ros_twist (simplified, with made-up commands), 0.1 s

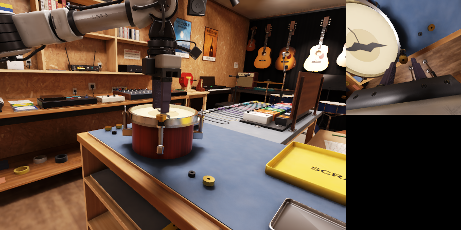R 789 -27 173, 0 0 -100, -30 -95 0, 42. Base. Camera 481 -368 263, 70 67 -24, 70 -71 5

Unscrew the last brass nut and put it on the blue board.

twist: {linear: {x: 0.009, y: -0.001, z: -0.061}, angular: {x: 0.00, y: 0.00, z: 0.00}}
gripper: {position: 0.042}
cmd_vel: {linear: {x: 0.000, y: 0.000}, angular: {z: 0.00}}
